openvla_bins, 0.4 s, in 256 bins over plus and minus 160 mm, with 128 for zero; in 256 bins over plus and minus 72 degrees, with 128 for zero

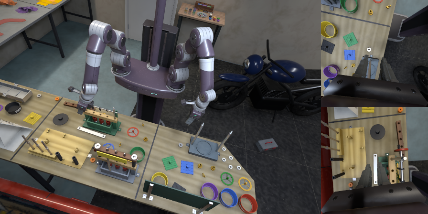R -464 20 1096, -49 51 71, 14 -76 64, 20. L 165 71 1092, -29 57 77, 24 -73 64, 36. Base. Camera 1132, 13 -63 -77

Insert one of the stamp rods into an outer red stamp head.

88 161 76 131 111 119 53 128 128 128 128 128 128 97 128 128 128
